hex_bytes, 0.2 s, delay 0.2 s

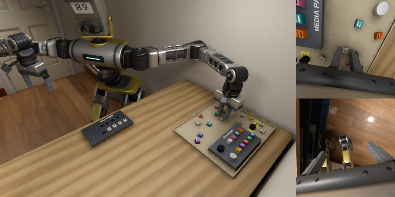R -497 425 663, 0 100 0, -95 0 32, 110. L 338 524 578, 0 100 0, -61 0 79, 21. Base. Camera 563, 0 59 80, 100 0 0

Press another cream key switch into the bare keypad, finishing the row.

8008008008008008000007FD7FA83780080080ED6E800800800
